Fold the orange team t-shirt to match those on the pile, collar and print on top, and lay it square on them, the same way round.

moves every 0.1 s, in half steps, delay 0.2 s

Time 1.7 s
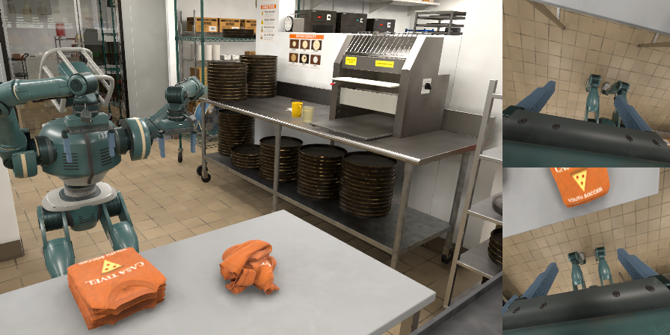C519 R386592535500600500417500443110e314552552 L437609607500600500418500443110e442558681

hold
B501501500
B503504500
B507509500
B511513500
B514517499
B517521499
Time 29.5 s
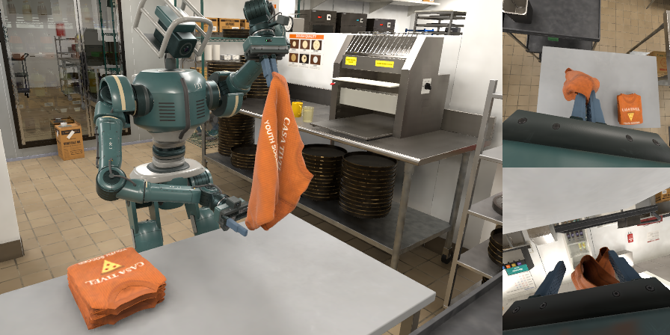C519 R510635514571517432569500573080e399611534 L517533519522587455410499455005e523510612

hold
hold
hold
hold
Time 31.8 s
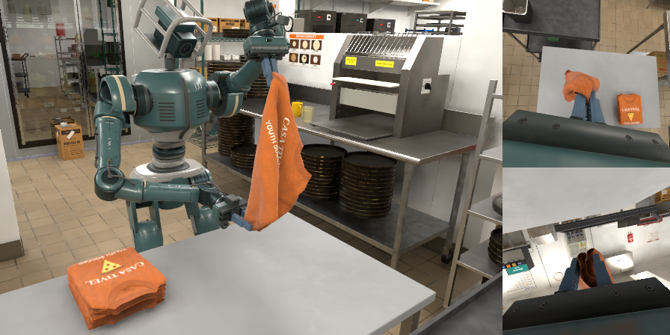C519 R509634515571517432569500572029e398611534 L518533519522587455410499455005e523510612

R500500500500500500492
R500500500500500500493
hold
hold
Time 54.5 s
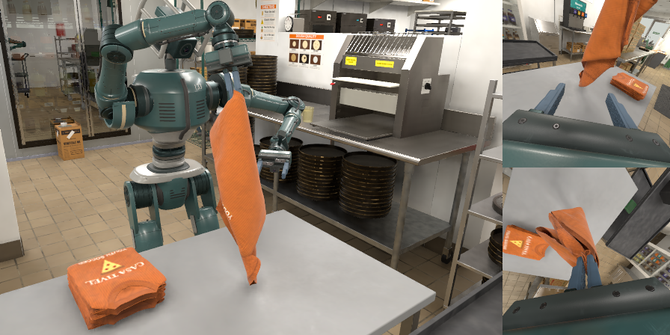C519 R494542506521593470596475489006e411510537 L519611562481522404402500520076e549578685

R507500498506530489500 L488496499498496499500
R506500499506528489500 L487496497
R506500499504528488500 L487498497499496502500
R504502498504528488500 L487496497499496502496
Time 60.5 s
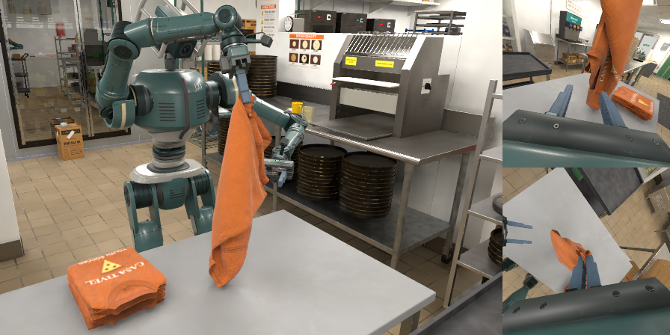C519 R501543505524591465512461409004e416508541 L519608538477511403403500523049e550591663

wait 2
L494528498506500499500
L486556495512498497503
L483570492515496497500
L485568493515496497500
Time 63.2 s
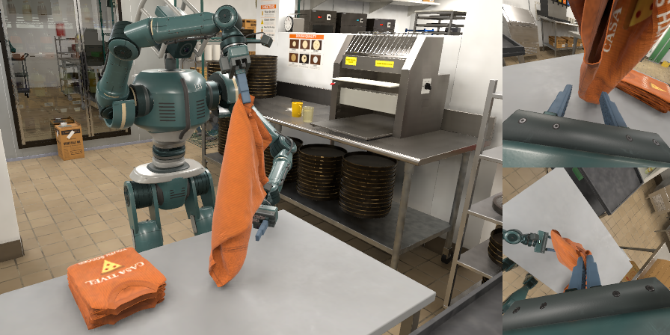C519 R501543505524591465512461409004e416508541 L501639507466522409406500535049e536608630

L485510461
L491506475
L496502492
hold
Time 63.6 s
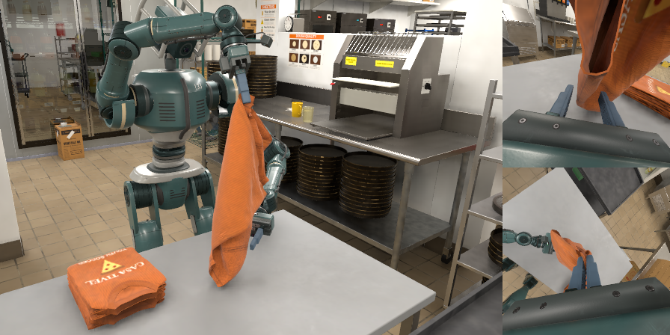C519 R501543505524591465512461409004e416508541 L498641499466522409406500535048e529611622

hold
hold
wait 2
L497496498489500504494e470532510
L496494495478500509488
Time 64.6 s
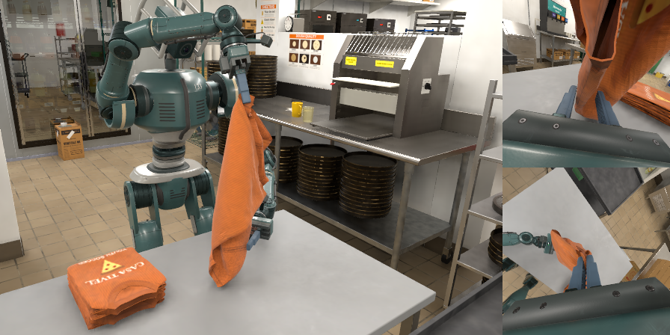C519 R501543505524591465512461409004e416508541 L498640498464506407407500536036e517621623

hold
L502500501500500500464
hold
hold
hold
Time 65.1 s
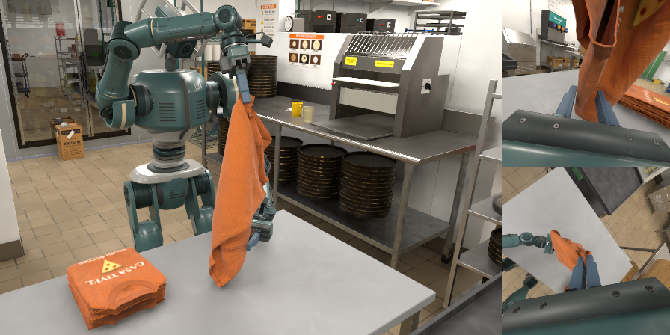C519 R501543505524591465512461409004e416508541 L498640498465500406406500535036e510625623

hold
hold
hold
hold
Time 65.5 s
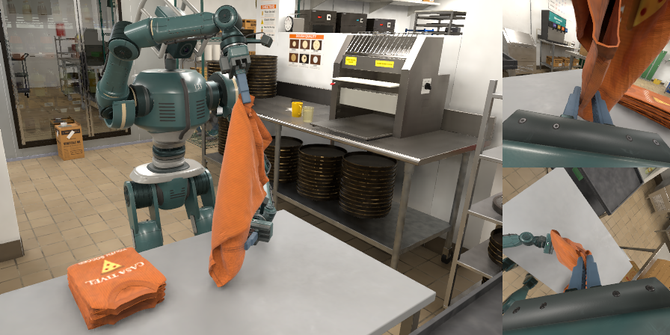C519 R501543505524591465512461409004e416508541 L498640498465500406406500535017e510625623

hold
hold
hold
hold
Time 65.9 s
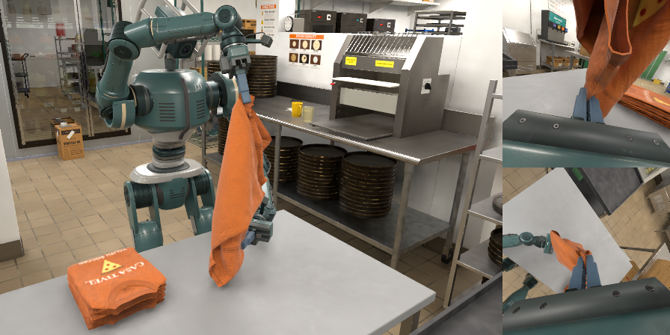C519 R501543505524591465512461409004e416508541 L498640498465500406406500535002e510625623

hold
hold
hold
hold
hold
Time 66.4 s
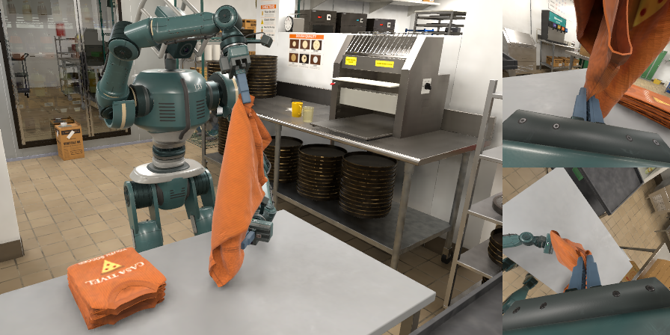C519 R501543505524591465512461409004e416508541 L498640498465500406406500535002e510625623

hold
Re500508490
Re501522478
Re501530473
Re504532472
R500500500e507534475
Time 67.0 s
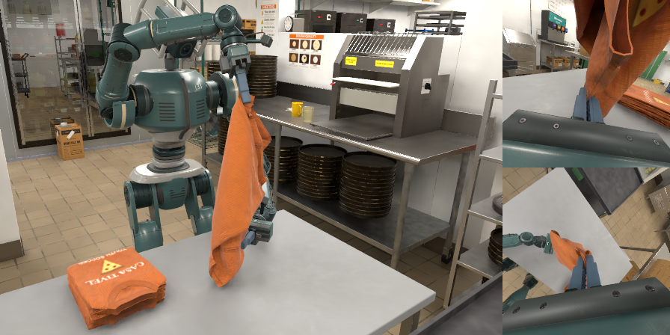C519 R501543505524591465512461409004e416510539 L498640498465500406406500535002e510625623

Re508536476
Re511536479
Re512536481
R497502500501502498500e505534481 L505494504501500498500
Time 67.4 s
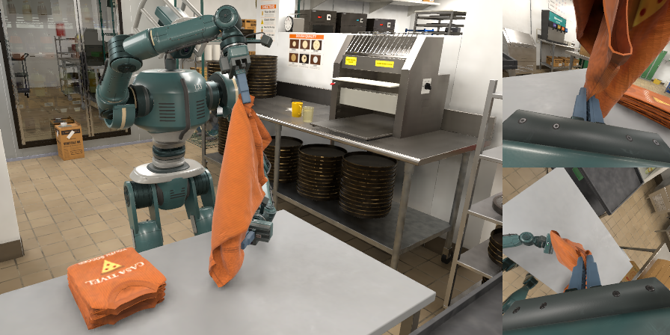C519 R501543505524591465512461409004e417517534 L498640498465500406406500535002e510625623

R490508497505502491500e481528473 L522476514511500496500
R480512493507504485500 L538458527518500493500
R476514492506504482500 L543454536522502491500
R478514496508502483500e453532466 L540454536522502491500
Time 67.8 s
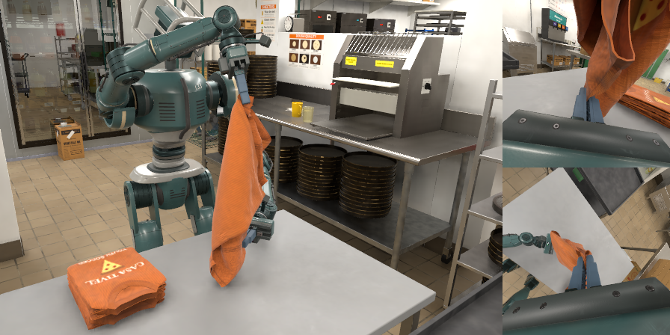C519 R500544505526590466510462408004e417524529 L500638499465503406406500535002e515623625

R481514498508502483500e478566463 L540460533519500492500
R485512496507502485500e508604466 L535464530516500495500
R482518491505502486500e515616474 L530464526519502492500
R479526491504502485500e505600481 L528456526519504485500
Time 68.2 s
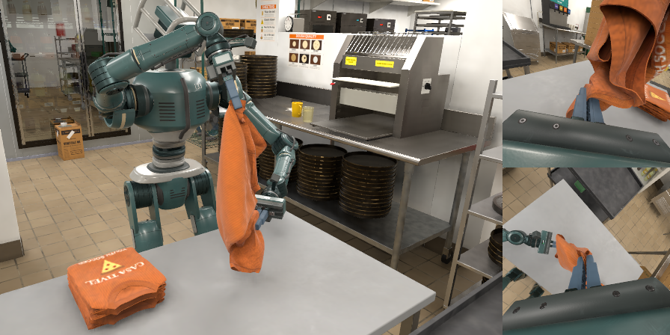C519 R495546504537588470504466406004e408533521 L508628507466520408406501535002e540603630

R476532492504502485500e488586486 L531452529520504480500
R476532492504502485500e483578489 L530450530520504480500
R478534493505500484500e478574493 L533448533520502477500
R478536493503500482500e471572495 L534446534521502476500
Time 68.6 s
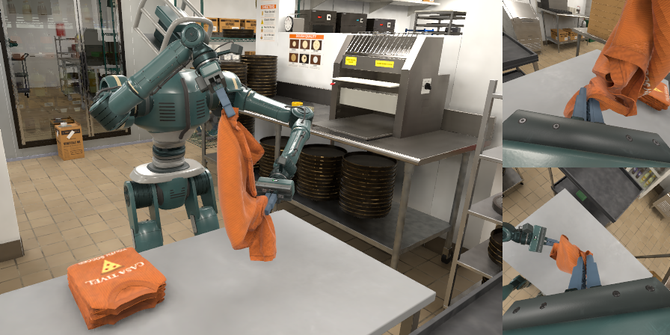C519 R491552502546584472499469405004e409554516 L514620513468535412407505536002e552574628

R475538493503500482500e464568498 L537442534524504476500
R473538492503500482500e457566500 L536440535525504474500e470372507
R475538493505500484500e455562503 L533442533524504473500e467394513
R484544498507500485500e467564510 L526444525521504473500e467416510
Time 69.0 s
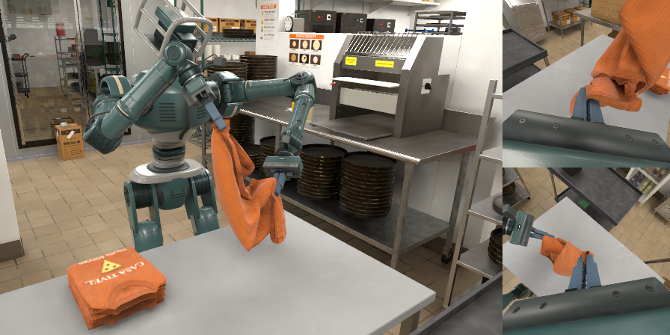C519 R486559500556579474495472404004e402570515 L522608520474553419409514539002e551542628

R494548501507502485500e478566516 L513446515520506475500
R500550503507502485500e480566520 L509448512517508475500
R499548504507502485500e480564523 L509448512517508475500e477458507
R498548506505502486500e484564528 L509446512517506475500e483470509
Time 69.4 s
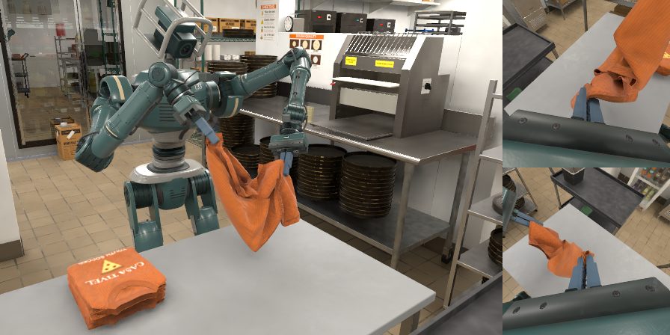C519 R482569499565572477492477403004e395584517 L528596526483569429413524544002e545523630

R498548503505502486500e482562529 L509446512517506475500e485476506
R498550503507502485500e483564535 L507448510517506475500e486480505
R498550503507502485500e488566541 L509446512517506475500e489484501
R499548504505502486500e485558542 L509446512517506475500e488484499
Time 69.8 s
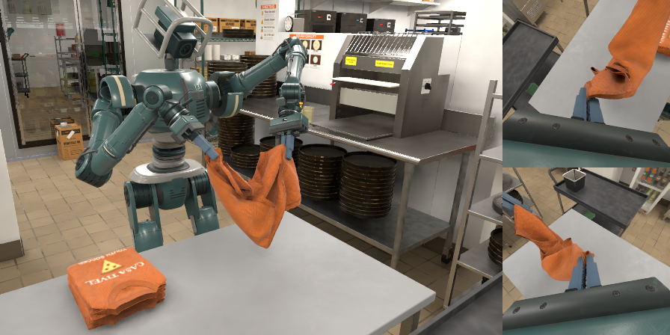C519 R482579500572566479488482402004e391597523 L530585529494579439421533552002e540515632

R501548506505502486500 L507446510517508475500e488486496
R513550513505502486500 L497444500513508477500e489492489
R527550521506500489500e507546543 L486438489510506480500e483490479
R535552527507498490500e524548551 L479436484509506482500e470480474
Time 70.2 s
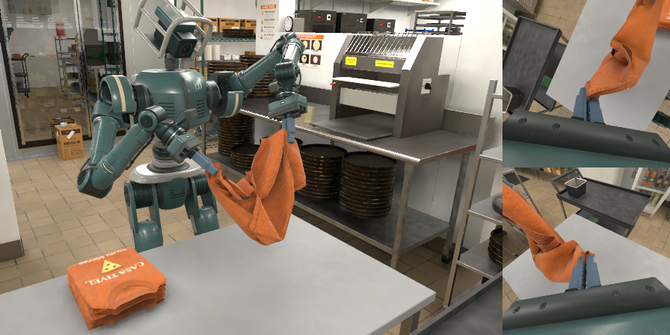C519 R482589501579559481485488402004e388610531 L531574532506586449431540560002e538512632

R532552527507498490500e521544549 L479436484509508482500e461474472
R532550527507498490500 L478436486509508482500e460474474
R534550528507498490500 L477436484509506485500e458476473
R534552528506498489500 L479436484508506483500e456476471
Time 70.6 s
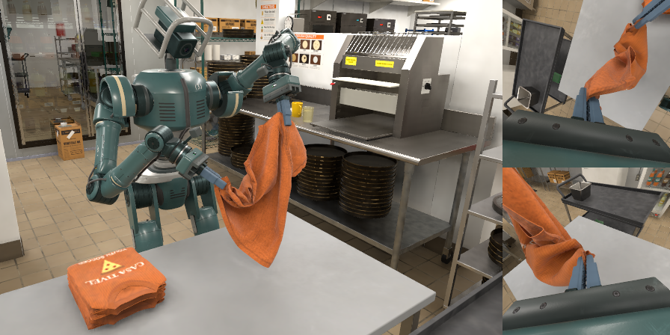C519 R488601506583553484485494401004e390619541 L528560529517588455440545566002e532508627

R529548525505498491500 L481440485508508483500e458480473
R518528516504498495500 L486462492506506489500
R508510506
hold
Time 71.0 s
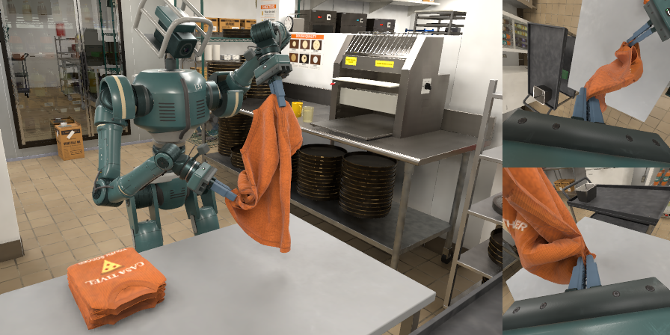C519 R495611511587548488486499401004e391625549 L523547526525588460449547572002e523504621

hold
hold
hold
hold
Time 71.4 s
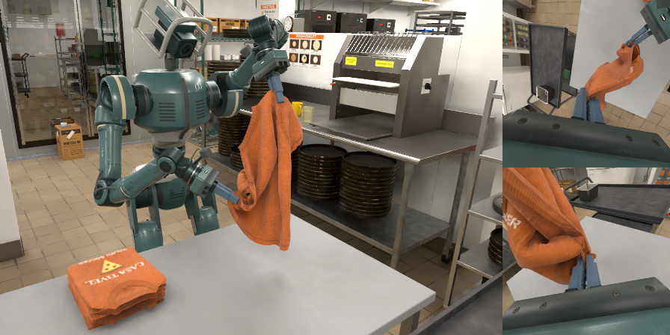C519 R496612512587547488487500401004e391625550 L523545526526588461450547573002e522503620

hold
hold
hold
hold
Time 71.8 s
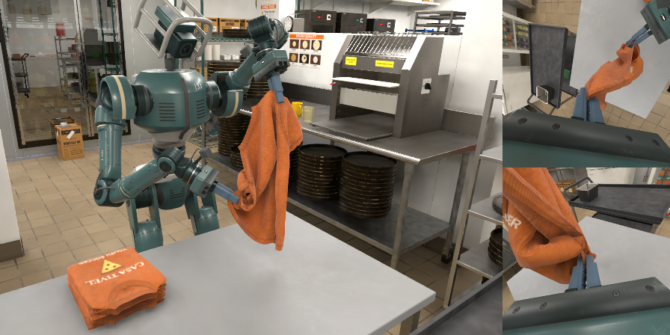C519 R496612512587547488487500401004e391625550 L523545526526588461450547573002e522503621

hold
hold
hold
hold
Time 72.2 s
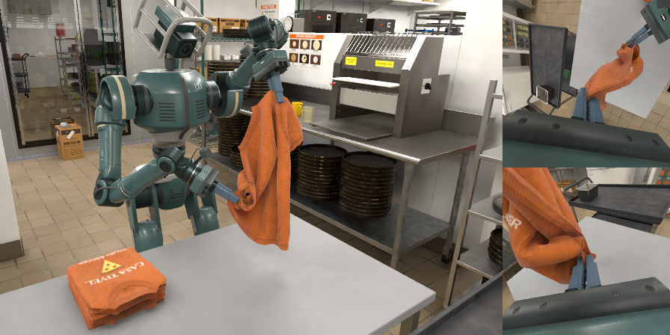C519 R496612512587547488487500401004e391625550 L523545526526588461450547573002e522503621

hold
hold
hold
hold
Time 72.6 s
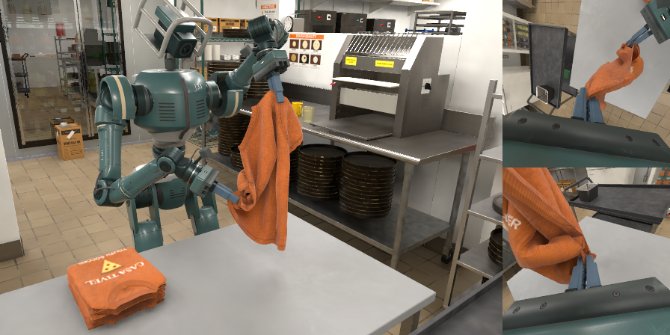C519 R496612512587547488487500401004e391625550 L523545526526588461450547573002e522503621

hold
hold
R500500500500500500511
hold
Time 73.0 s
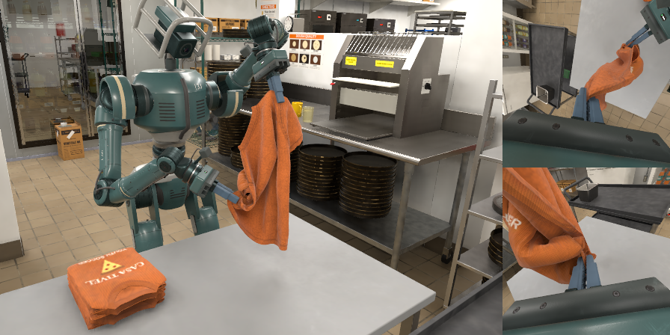C519 R496612512587547488487500401004e391625550 L523545526526588461450547573002e522503621

hold
hold
R500500500500500500515
hold
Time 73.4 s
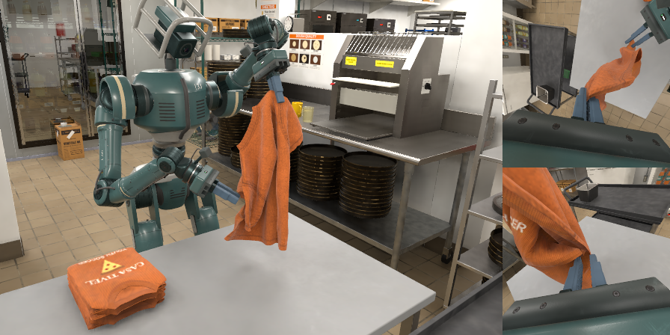C519 R496612512587547488487500401015e391625550 L523545526526588461450547573002e522503621

hold
hold
R500500500500500500515
hold
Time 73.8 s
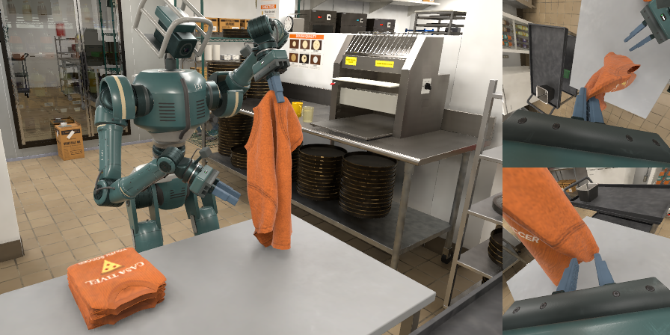C519 R496612512587547488487500401030e391625550 L523545526526588461450547573002e522503621

hold
hold
R500500500500500500515
hold
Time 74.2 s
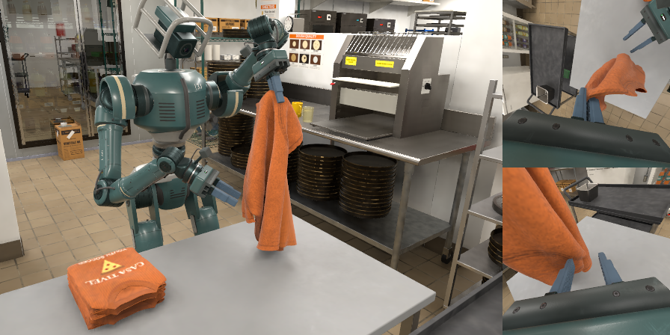C519 R496612512587547488487500401045e391625550 L523545526526588461450547573002e522503621

hold
hold
hold
R483502502500498493500
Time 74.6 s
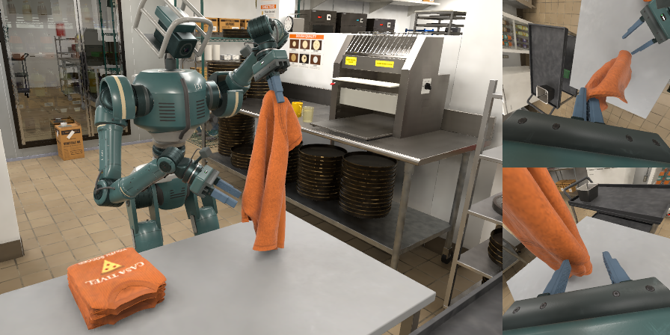C519 R496612512587547488487500401060e391625550 L523545526526588461450547573002e522503621

R462504506499496484505
R450508507497496480500
R447506507497496478505
R448506508499496479500
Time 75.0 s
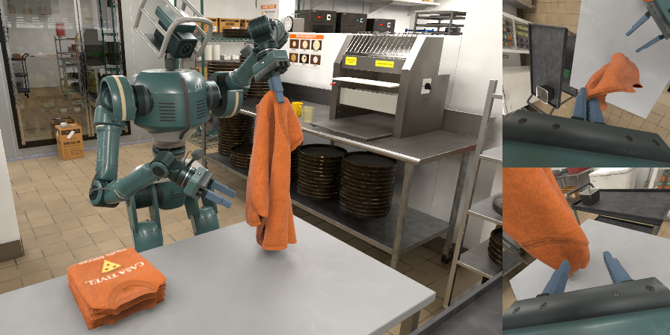C519 R491613513591541490489500401065e387627552 L523545526526588461450547573002e522503621

R450508507499494479500
R450508507499494479500
R450506507497496480500
R466504504498498486500
